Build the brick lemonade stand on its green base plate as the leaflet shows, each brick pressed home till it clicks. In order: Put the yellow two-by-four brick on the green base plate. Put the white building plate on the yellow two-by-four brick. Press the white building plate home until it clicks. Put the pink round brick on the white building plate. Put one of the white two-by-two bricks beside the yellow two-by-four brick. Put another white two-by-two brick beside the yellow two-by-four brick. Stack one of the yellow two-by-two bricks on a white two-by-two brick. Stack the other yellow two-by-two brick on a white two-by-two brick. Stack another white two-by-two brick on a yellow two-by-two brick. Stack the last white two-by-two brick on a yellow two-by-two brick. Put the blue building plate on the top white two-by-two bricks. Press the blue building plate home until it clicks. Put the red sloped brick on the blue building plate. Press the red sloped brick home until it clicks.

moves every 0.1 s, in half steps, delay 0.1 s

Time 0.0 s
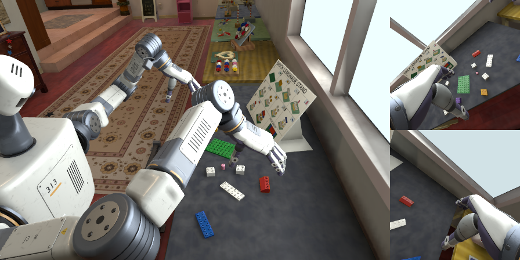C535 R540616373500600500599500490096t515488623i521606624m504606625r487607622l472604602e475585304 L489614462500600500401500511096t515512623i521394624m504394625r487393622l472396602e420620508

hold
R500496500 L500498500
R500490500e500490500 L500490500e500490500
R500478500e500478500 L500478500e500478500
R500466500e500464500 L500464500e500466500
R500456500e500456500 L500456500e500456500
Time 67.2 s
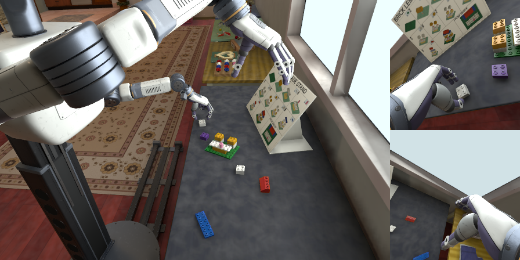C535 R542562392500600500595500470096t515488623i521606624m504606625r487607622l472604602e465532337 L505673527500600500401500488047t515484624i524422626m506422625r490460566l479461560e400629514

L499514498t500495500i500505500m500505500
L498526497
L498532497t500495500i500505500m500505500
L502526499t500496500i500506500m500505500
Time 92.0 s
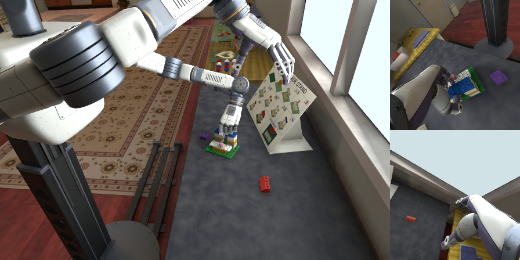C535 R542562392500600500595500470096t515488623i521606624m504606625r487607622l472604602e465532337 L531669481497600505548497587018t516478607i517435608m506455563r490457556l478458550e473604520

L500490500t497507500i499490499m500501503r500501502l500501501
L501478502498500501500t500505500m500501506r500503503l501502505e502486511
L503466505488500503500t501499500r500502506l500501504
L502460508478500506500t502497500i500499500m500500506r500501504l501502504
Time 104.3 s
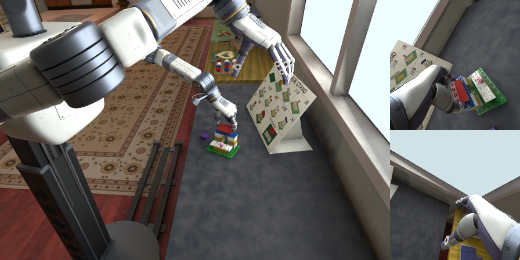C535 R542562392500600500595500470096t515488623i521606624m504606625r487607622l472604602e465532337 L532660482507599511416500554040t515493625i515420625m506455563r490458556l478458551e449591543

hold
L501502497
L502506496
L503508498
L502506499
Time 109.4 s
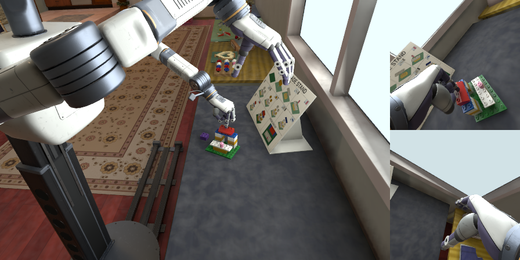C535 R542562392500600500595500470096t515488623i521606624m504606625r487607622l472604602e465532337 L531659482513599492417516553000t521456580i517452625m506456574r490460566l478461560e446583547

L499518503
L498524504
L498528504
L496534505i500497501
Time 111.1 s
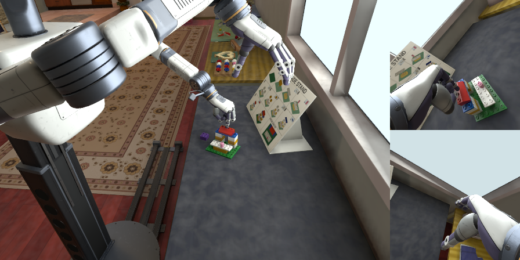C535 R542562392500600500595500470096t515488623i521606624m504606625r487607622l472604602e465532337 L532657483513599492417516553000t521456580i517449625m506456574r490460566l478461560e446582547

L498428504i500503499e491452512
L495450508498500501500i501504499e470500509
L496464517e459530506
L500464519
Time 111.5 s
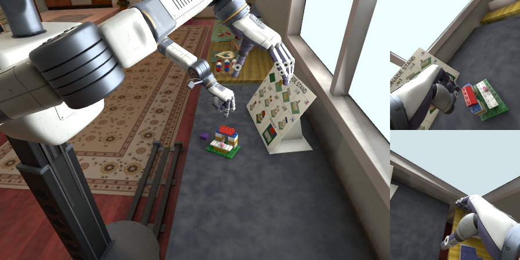C535 R542562392500600500595500470096t515488623i521606624m504606625r487607622l472604602e465532337 L531645484513599491416516553000t521456580i517451625m506456574r490460566l478461560e445573550

L498464520
L495460526
L493458537
L494464536
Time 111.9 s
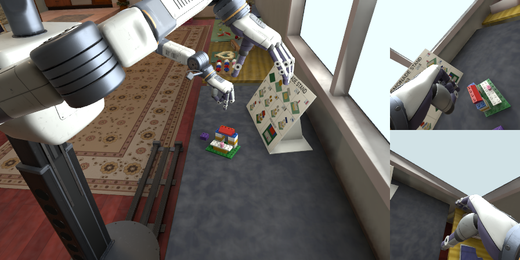C535 R542562392500600500595500470096t515488623i521606624m504606625r487607622l472604602e465532337 L530637489513599491416516553000t521456580i517452625m506456574r490460566l478461560e438578550

L494474529
L498486515
hold
hold
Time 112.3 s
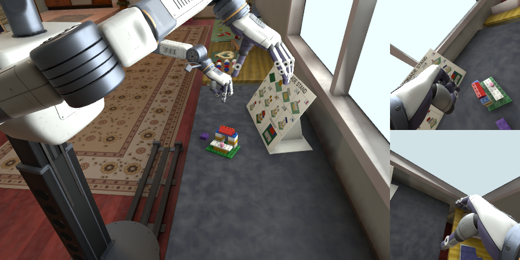C535 R542562392500600500595500470096t515488623i521606624m504606625r487607622l472604602e465532337 L529632494513599491416516553000t521456580i517452625m506456574r490460566l478461560e432581550

hold
hold
Lt500500502i499497501m500500501
Lt499502518i499483504m500499512r500501505l500500501
Lt497519538i500464504m499491532r500499524l501503514
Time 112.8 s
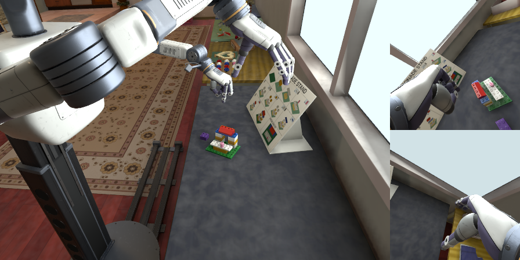C535 R542562392500600500595500470096t515488623i521606624m504606625r487607622l472604602e465532337 L529632494513599491416516553000t521456580i517451625m506456574r490460566l478461560e432581550

Lt495542541i501454500m498462546r498473550l499490538
Lt496552525i504460496m498441537r497446550l495457546
Lt498538507i502476495m499448518r497436529l493434527
Lt499519498i503487497m500472503r500463507l496449506
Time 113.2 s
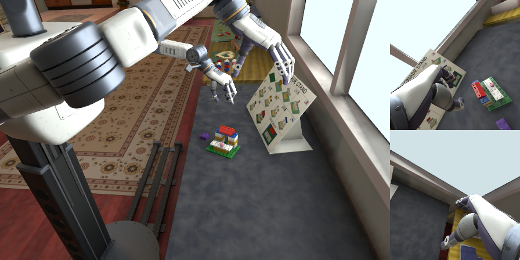C535 R542562392500600500595500470096t515488623i521606624m504606625r487607622l472604602e465532337 L529633493513599491416516553062t516492625i518407628m504424622r488438616l477452599e432581550

Lt499507498m500490499r501482498l498473493
Lr501493498l500491495
Lm500498500
hold
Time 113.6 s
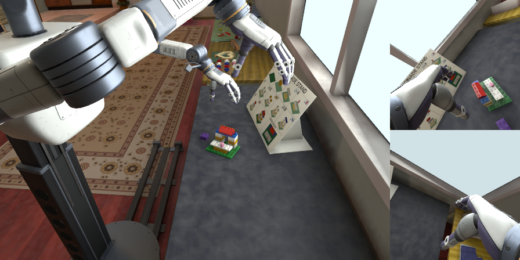C535 R542562392500600500595500470096t515488623i521606624m504606625r487607622l472604602e465532337 L529632493513599491416516553096t515512623i521394624m504394625r488396622l472398603e432581550

Ll500499500
Lr500499500
hold
hold
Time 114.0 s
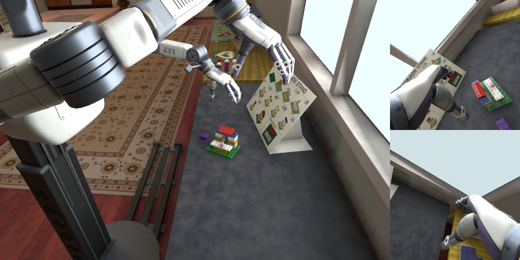C535 R542562392500600500595500470096t515488623i521606624m504606625r487607622l472604602e465532337 L529632493513599491416516553096t515512623i521394624m504394625r488393621l472395602e432581550

hold
hold
hold
hold
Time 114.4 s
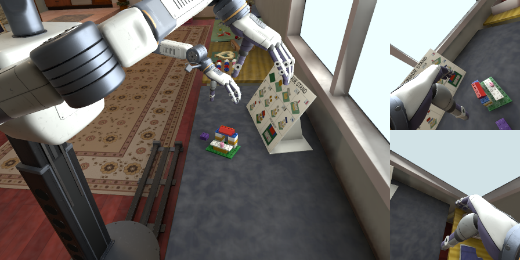C535 R542562392500600500595500470096t515488623i521606624m504606625r487607622l472604602e465532337 L529633493513599491416516553096t515512623i521394624m504394625r488393621l472396602e432581550

hold
hold
hold
hold
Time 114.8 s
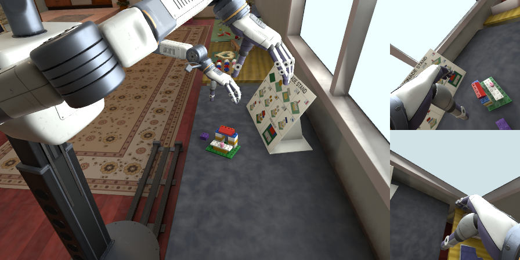C535 R542562392500600500595500470096t515488623i521606624m504606625r487607622l472604602e465532337 L529633493513599491416516553096t515512623i521394624m504394625r488393621l472396602e432581550

done
